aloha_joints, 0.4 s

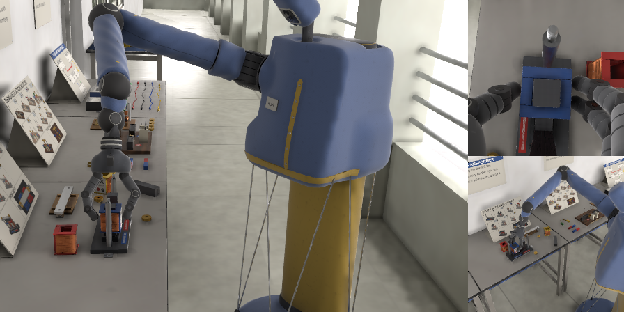R joints 113 29 -119 105 -45 6 -157, 830 -13 90, 24 33 -91, 81 -59 0, 67, tips 0 -46 176, 15 44 178, -15 44 178. Torso joints 627. Base. Camera 1590 1278 780, -65 -69 -33, -74 68 4
[1.964, 0.514, -2.078, 1.828, -0.793, 0.096, -2.736, 0.44, 0.000, -0.046, 0.176, 0.015, 0.044, 0.178, -0.015, 0.044, 0.178, 0.627, 0.000, 0.000, 0.000]

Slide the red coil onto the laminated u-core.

[1.999, 0.519, -2.057, 1.832, -0.823, 0.131, -2.719, 0.49, 0.000, -0.050, 0.176, 0.015, 0.048, 0.178, -0.015, 0.048, 0.178, 0.627, 0.000, 0.000, 0.000]
